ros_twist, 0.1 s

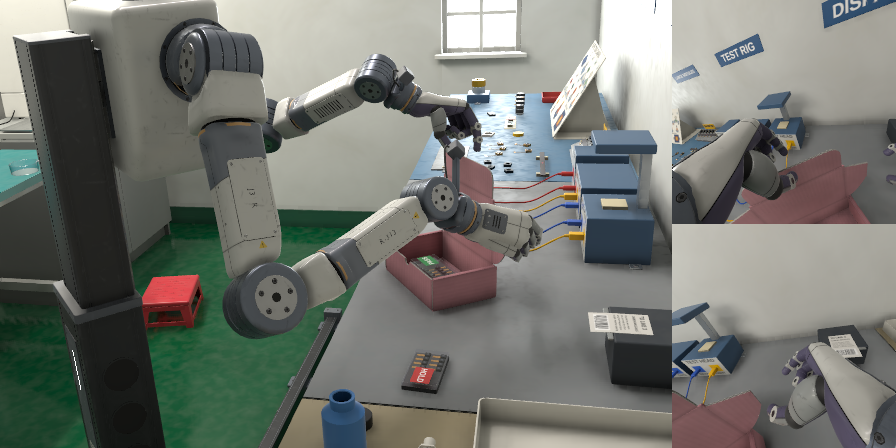R 527 -355 156, 64 42 -64, 55 -84 0, 31, tips 15 14 124, 15 78 125, 7 44 74, -10 40 66, -22 39 59. L 581 -164 268, 16 -42 -89, -94 20 -26, 15, tips 15 -26 124, 15 -68 125, 6 -43 75, -10 -40 67, -21 -39 60. Base. Camera -353 -1232 657, 48 81 -35, 85 -53 -6

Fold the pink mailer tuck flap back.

right_twist: {linear: {x: 0.000, y: 0.000, z: 0.000}, angular: {x: 0.00, y: 0.00, z: 0.00}}
right_gripper: {position: 0.023}
right_thumb: {thumb_x: 0.000, thumb_y: 0.000, thumb_z: 0.000}
right_index: {index_x: 0.000, index_y: -0.015, index_z: 0.000}
right_middle: {middle_x: 0.000, middle_y: 0.000, middle_z: 0.000}
right_ring: {ring_x: 0.000, ring_y: 0.000, ring_z: 0.000}
right_little: {little_x: 0.000, little_y: 0.000, little_z: 0.000}
left_twist: {linear: {x: 0.007, y: -0.001, z: -0.062}, angular: {x: 0.00, y: 0.00, z: 0.00}}
left_gripper: {position: 0.010}
left_thumb: {thumb_x: 0.000, thumb_y: -0.010, thumb_z: 0.000}
left_index: {index_x: 0.001, index_y: 0.014, index_z: 0.000}
left_middle: {middle_x: 0.000, middle_y: 0.000, middle_z: 0.000}
left_ring: {ring_x: 0.000, ring_y: 0.000, ring_z: 0.000}
left_little: {little_x: 0.000, little_y: 0.000, little_z: 0.000}
cmd_vel: {linear: {x: 0.000, y: 0.000}, angular: {z: 0.00}}
